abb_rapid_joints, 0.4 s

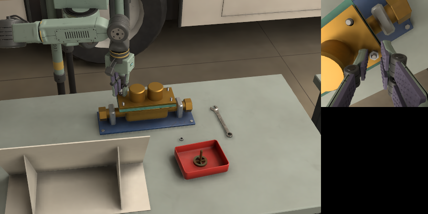R joints 42 112 -67 123 -59 96 111, 539 160 120, 0 0 -100, -40 -91 0, 18. Torso joints 604. Base. Camera 1814 242 1130, -76 3 -65, 2 100 3
MoveAbsJ [41.9,112.3,-66.7,122.9,-58.8,95.7,111.1], vmax, fine, tool0;
g_MoveTo 18.1;
Set_torso [603.6];
Set_base [0.0,0.0,0.0];

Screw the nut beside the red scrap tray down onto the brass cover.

MoveAbsJ [37.9,115.4,-63.2,114.5,-55.4,101.2,103.6], vmax, fine, tool0;
Set_base [-0.1,-0.2,0.0];
